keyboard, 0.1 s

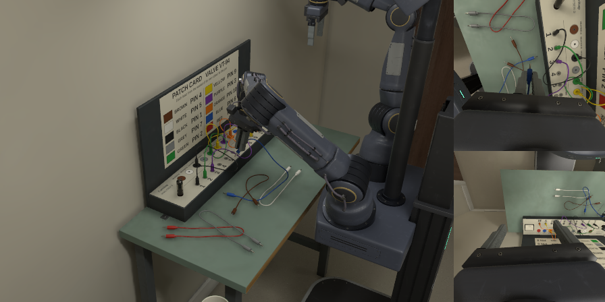R 319 647 1793, 0 100 -1, -43 0 -91, 100. L 45 911 1470, -18 97 -16, -68 -1 74, 10. Base. Camera 1110, 0 53 85, 100 0 0

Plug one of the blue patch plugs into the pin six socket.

L> r6 w13 i3 q5 l2 x10
